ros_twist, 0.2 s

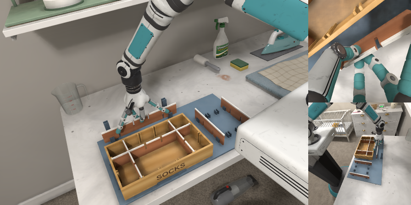R 614 247 105, 0 0 -100, 99 -12 0, 2, tips 0 -9 146, 111 -36 131, 6 7 147, -6 7 147, -111 -36 131. Camera -40 501 712, 71 -36 -61, -53 -84 -13

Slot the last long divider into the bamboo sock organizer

twist: {linear: {x: 0.000, y: 0.000, z: 0.000}, angular: {x: 0.00, y: 0.00, z: 0.00}}
gripper: {position: 0.010}
thumb: {thumb_x: 0.000, thumb_y: 0.033, thumb_z: -0.028}
index: {index_x: -0.017, index_y: 0.006, index_z: 0.015}
middle: {middle_x: -0.020, middle_y: -0.024, middle_z: -0.026}
ring: {ring_x: 0.019, ring_y: -0.026, ring_z: -0.022}
little: {little_x: 0.025, little_y: 0.009, little_z: 0.024}
